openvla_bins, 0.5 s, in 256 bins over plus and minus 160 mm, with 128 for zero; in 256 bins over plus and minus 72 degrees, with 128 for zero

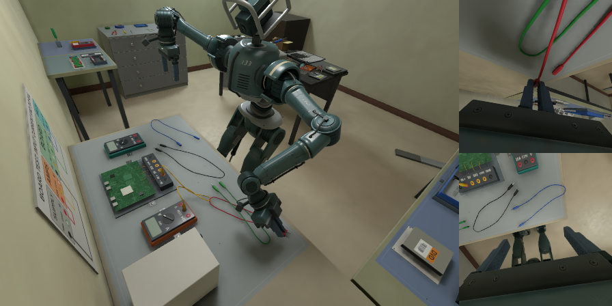R -263 -358 963, -6 75 66, -57 -57 59, 110. L 169 260 711, 53 80 26, 51 -55 66, 10. Base. Camera 709, 6 -75 -66

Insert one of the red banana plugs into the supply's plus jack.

128 128 128 128 128 128 255 76 119 111 142 170 183 0 128 128 128
